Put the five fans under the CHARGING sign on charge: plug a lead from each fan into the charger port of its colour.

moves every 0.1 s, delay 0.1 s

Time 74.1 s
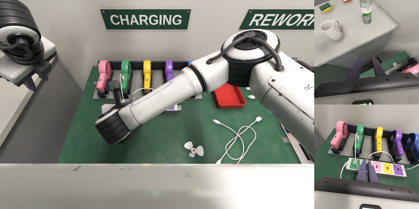C558 R473619329499570571600501501008e540545306 L398588326445582519533500594038e373529270 E500558

R501508499
R500508499500500499500
R500506500
R500506500
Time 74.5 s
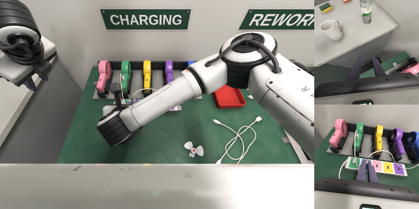C558 R474621329499570571600500501008e540547305 L398588326445582519533500594038e373529270 E500558

R500506500
R500507500
R501510500
R501512499
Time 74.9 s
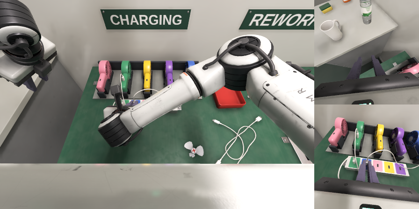C558 R473623329499569572600500501008e539548305 L398588326445582519533500594038e373529271 E500558

R501515499
R501518499
R501518499
R501518499496500500500
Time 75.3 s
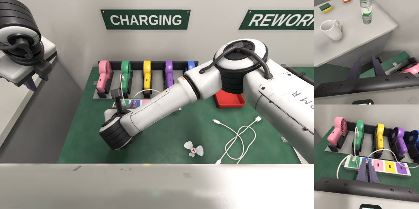C558 R473625330499568573600500501008e538550305 L398588326445582519533500594038e372529271 E500558

hold
hold
R501512499
R501507499
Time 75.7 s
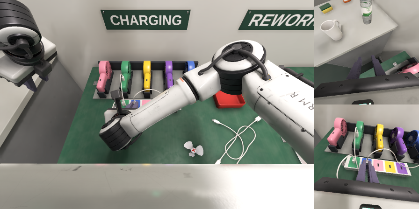C558 R473625330499567574600500501008e538550305 L398588326445582519533500594038e372530271 E500558

R501502499
R501498498
R501497498
hold
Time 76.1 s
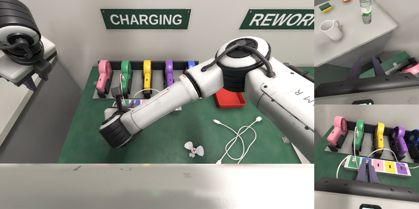C558 R474625329499570571600500501008e539548305 L398588326445582519533501594038e373529270 E500558

hold
R501498499500500500530
R501499500
R501500501
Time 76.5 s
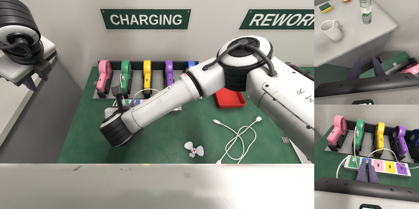C558 R473625329498571571600501502008e540548305 L398588326445582519533500594038e373529270 E500558

hold
hold
R500500500
hold
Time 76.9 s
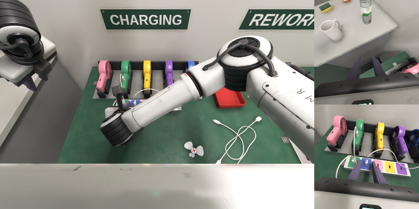C558 R474625330499571571600500501038e540548305 L398588326445582519533500594038e373529270 E500558

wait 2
R500493494
R500484487
R499471476500502502500
R500461469499504506500
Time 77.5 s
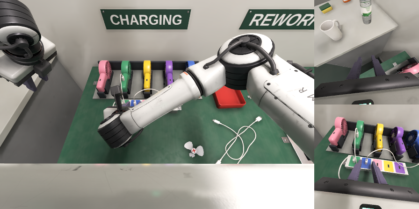C558 R474620326499570571600501501038e539545305 L398588326445582519533500594038e373529270 E500558

R501457473498508514500e507480504
R506458485497513520500e517475506
R519467503495515523500e538475508
R532478518494515524500
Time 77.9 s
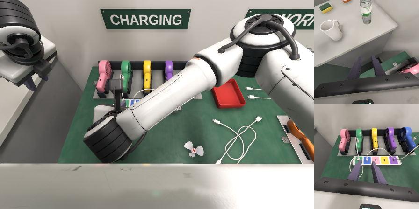C558 R476602316492572569596524487038e548536308 L398589326445582519533500594038e373529270 E500558

R541485523494516524500
R544489521493516524500
R546492515492515523500
R548494510492516522500
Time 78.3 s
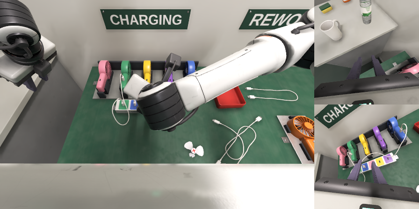C558 R491596325482574564579550465038e573536307 L398588326445582519533500594038e373529270 E500558

R550497506491516522500
R550498503490516522500
R551499501490516521500
R551500499489516521500
